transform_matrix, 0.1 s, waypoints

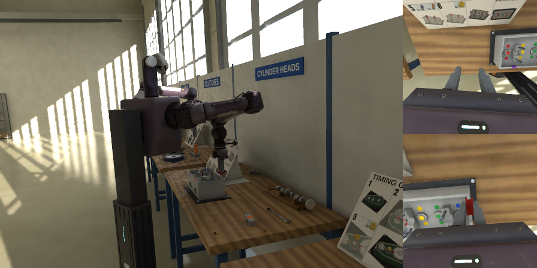R 364 -158 161, 1 -1 -100, -50 -86 0, 14. L 537 214 311, 0 1 -100, -63 -78 -1, 38. Base. Camera -800 -1182 579, 70 70 -13, 70 -71 -6
right matrix: 0.864 -0.503 0.006 0.364 -0.503 -0.864 -0.008 -0.158 0.009 0.004 -1.000 0.161; gripper: 0.014
left matrix: 0.779 -0.627 0.002 0.537 -0.627 -0.779 0.006 0.214 -0.002 -0.005 -1.000 0.311; gripper: 0.038
base: 0.000 0.000 0.000

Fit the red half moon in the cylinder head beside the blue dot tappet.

right matrix: 0.880 -0.475 0.005 0.320 -0.474 -0.880 -0.004 -0.122 0.006 0.001 -1.000 0.153; gripper: 0.007
left matrix: 0.822 -0.569 0.001 0.555 -0.569 -0.822 0.002 0.242 0.000 -0.002 -1.000 0.327
